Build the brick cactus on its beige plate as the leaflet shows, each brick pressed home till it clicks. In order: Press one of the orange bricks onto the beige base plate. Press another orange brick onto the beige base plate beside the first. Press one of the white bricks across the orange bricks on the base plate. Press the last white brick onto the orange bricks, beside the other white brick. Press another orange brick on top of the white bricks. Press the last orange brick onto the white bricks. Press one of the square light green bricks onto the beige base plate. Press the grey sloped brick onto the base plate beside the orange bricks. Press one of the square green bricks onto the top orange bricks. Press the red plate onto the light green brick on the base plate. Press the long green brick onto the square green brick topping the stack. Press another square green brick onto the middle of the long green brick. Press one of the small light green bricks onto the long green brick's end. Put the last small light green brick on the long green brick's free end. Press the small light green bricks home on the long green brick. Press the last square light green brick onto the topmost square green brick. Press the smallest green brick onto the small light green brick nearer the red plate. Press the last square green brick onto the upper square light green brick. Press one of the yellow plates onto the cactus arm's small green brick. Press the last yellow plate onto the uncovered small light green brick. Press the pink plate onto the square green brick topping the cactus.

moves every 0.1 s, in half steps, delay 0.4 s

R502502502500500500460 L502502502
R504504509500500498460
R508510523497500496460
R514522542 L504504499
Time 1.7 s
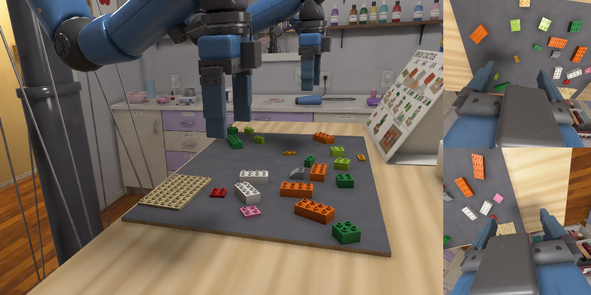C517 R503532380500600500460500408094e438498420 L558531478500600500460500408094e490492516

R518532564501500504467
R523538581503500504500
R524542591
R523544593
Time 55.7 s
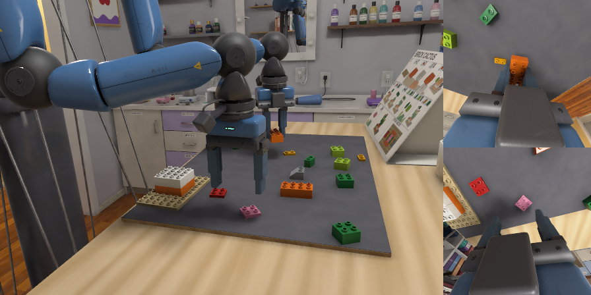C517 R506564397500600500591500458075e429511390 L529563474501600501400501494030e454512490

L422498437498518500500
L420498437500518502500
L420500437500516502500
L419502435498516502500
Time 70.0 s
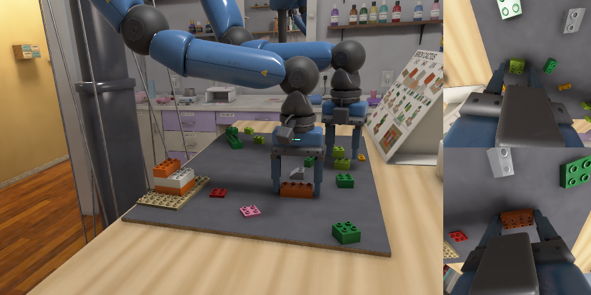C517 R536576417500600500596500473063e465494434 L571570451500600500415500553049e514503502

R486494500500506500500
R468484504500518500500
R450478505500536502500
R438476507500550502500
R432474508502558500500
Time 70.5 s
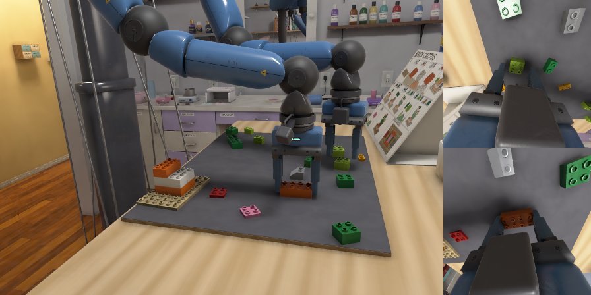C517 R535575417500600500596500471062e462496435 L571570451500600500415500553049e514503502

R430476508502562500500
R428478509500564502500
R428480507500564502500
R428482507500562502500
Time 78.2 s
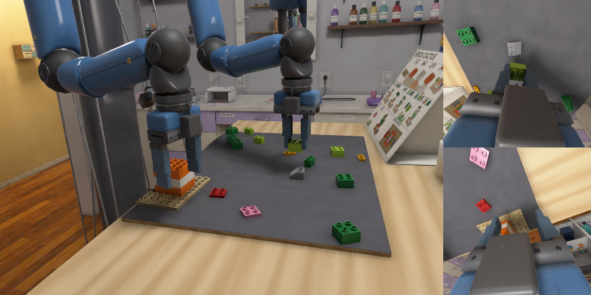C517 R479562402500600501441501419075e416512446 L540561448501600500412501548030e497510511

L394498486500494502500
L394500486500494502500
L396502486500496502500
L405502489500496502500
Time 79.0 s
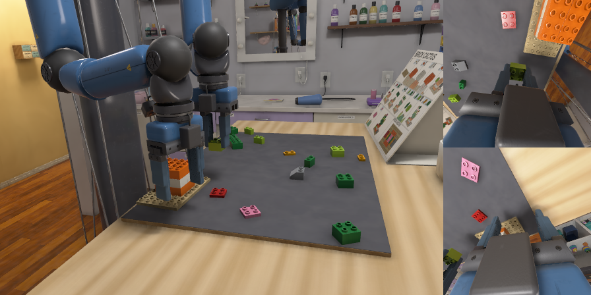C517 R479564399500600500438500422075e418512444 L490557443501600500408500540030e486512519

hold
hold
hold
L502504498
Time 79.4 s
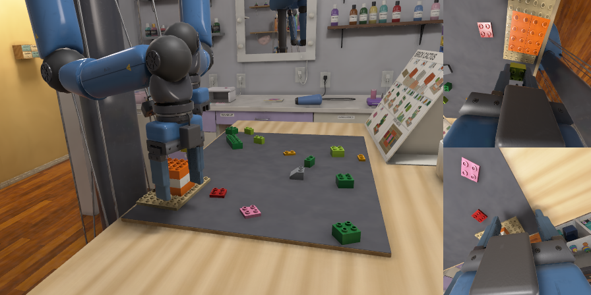C517 R479564399500600500438500422075e418512444 L479557442500600500407500538030e485511518

hold
L500502498
hold
hold
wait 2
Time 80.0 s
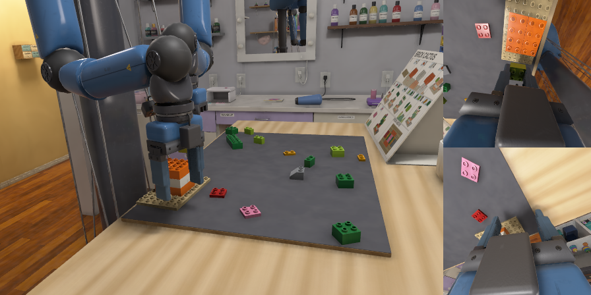C517 R479564399500600500438500422075e418512444 L478557441500600500407500538030e485511518

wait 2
L502514498
L500524498
L500538498
L502550498
L502554498
L502550498
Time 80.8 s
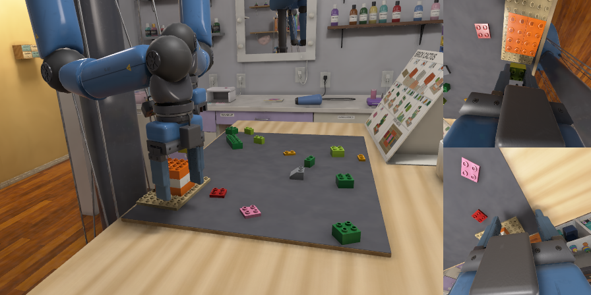C517 R479564399500600500438500422075e418512444 L478558442500600500407500538030e485512519

L502538498
L502524498
L502512498
hold
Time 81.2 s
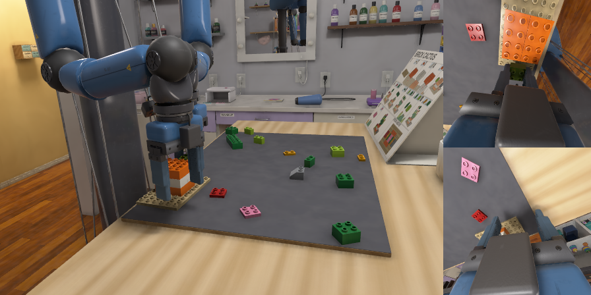C517 R479564399500600500438500422075e418512444 L478568442500600500407500538030e485512519

hold
hold
hold
hold
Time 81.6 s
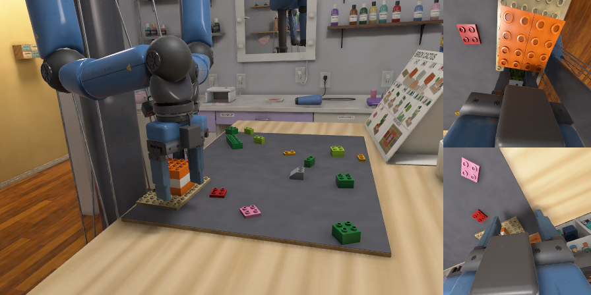C517 R479564399500600500438500422075e418512444 L478572442500600500407500538030e485512519

L502506498
L502506498498502500500
L502508498
L502508498500500500500
L502508498
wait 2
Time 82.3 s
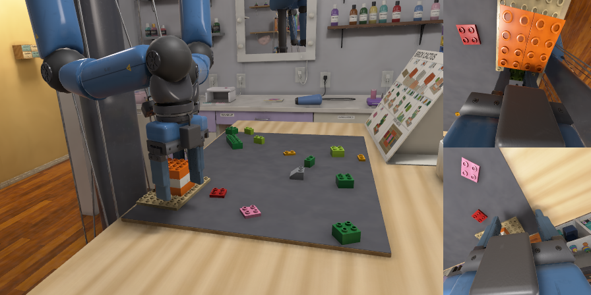C517 R479564399500600500438500422075e418512444 L478573442499600499408500539030e485512520

L502510498
L502516498
L502520498
L502520498
L502522498
L502520498
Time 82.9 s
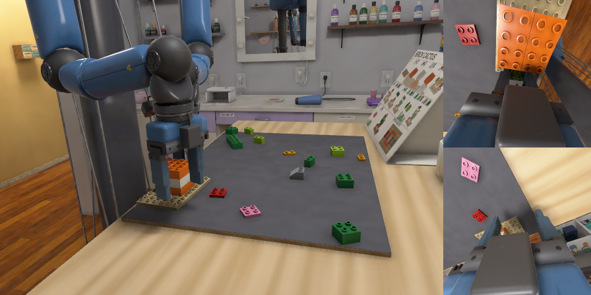C517 R479564399500600500438500422075e418512444 L478574442500600499408500538030e485512519

L502516498
L502510498
L502506498
L502504498
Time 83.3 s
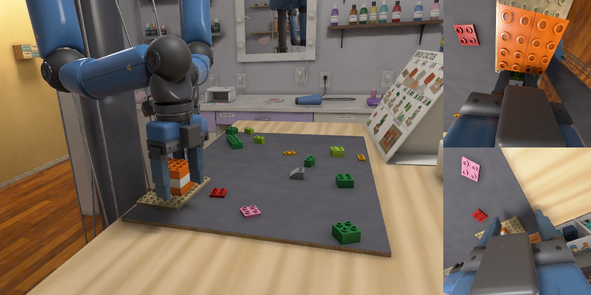C517 R479564399500600500438500422075e418512444 L478574442500600500408500538030e485511519

hold
hold
R502504500500500500474 L502504498498500500513
hold
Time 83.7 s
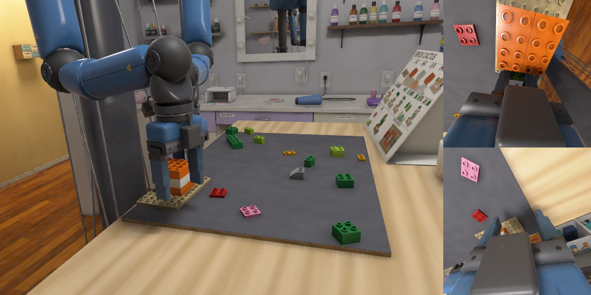C517 R479564399500600500438500422075e418512444 L478574442500600500408500538030e485512519

L502504498500500500500
hold
hold
hold
R511506502 L502494498
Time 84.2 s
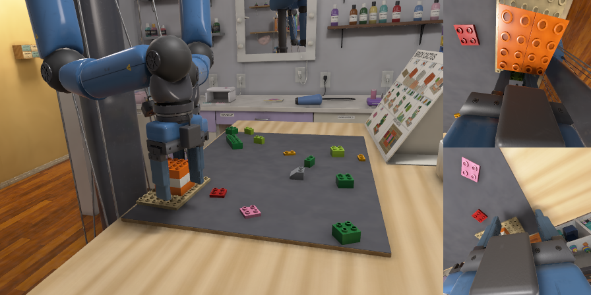C517 R479564399500600500438500422074e417512444 L478574442499600499408500539034e485512519

R522506510 L502480498
R541508523502496502500 L508466509500498500500
R564510537502490500500 L521456529502496500500
R580510549500486500500 L538462552502494500500
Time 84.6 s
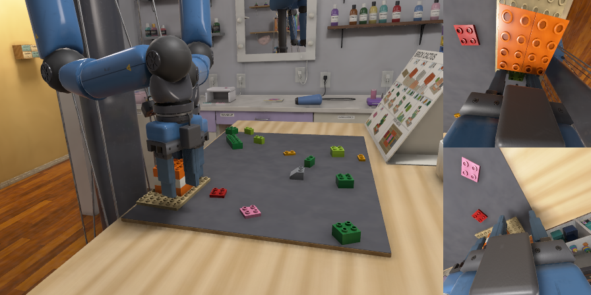C517 R479564399500600500437500422049e418512444 L478574442499600499408500539043e485512520

R589510555500484500500 L551478572502490500500
R594510558500484500500 L558494585502488500500
R594512558500484500500 L560504587500488500500
R593512556502482500500 L557510579500490500500
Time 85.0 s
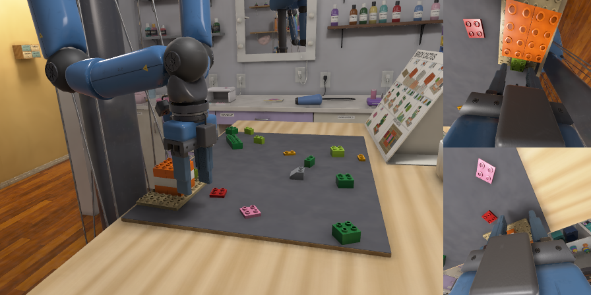C517 R489565406500600500441500419049e424511442 L481565446500600499407500537043e485512526

R593512556502482498500 L549510570502492500500
R593512556502484498500 L538508554502492500500
R593512556500484500500 L527506536
R589512553500484500500 L515504518502498498500
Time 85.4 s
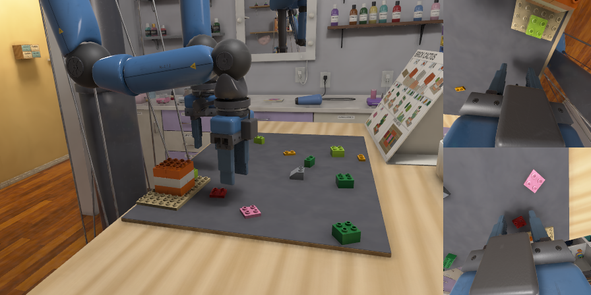C517 R509567419499600500452499412049e438508440 L493563465499600499404500529043e483511543

R582510548502486498500 L507504507
R566510537502488498500 L504504499500500500500
R545508524500492500500
R524506512500496500500
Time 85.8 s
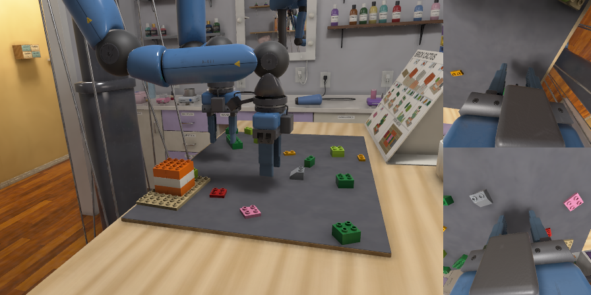C517 R529569432499600500464499407049e456501442 L500564475499600500403499524043e478509549

R513506504
hold
hold
hold
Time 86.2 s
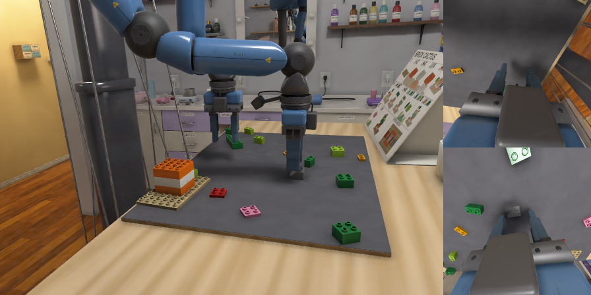C517 R540570439500600500471500404049e465495443 L501564476500600500403500524043e478509550

hold
hold
R506506497 L504504499
hold
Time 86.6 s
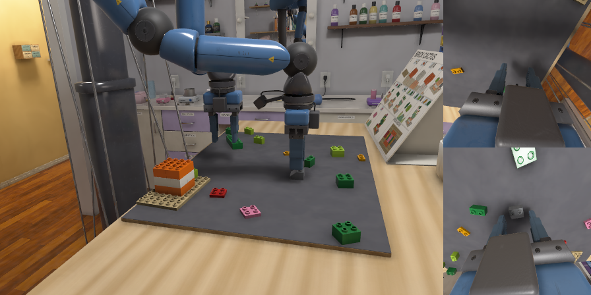C517 R541570440500600500471500404049e466494444 L500564476500600500403500524043e478509550

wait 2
R506510501
R508516501500502500500
R508526499
R506534499
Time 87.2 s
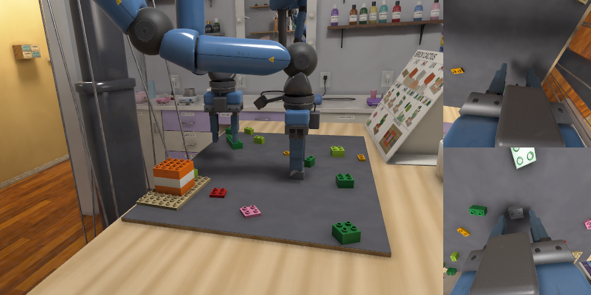C517 R541570440500600500471500404049e466494444 L501564476500600500403500524043e478509550

R506530499
R508520499
hold
R506508499
